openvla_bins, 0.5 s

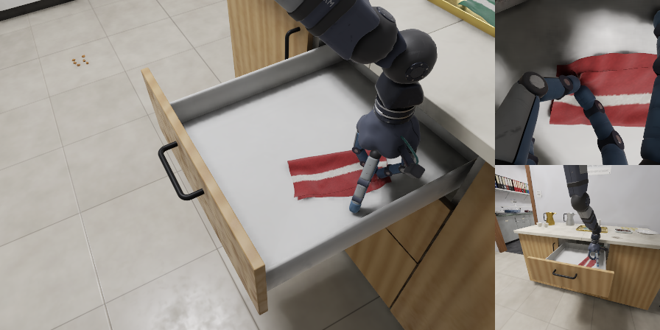R 242 10 710, 10 62 78, -81 -40 42, 0, tips 0 -7 144, 94 0 144, 0 6 143, -99 0 141. Base. Camera 1204, -6 -64 -77

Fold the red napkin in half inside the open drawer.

128 128 128 128 128 128 40 128 118 130 145 128 116 128 139 131 117 128 119 128 128 128
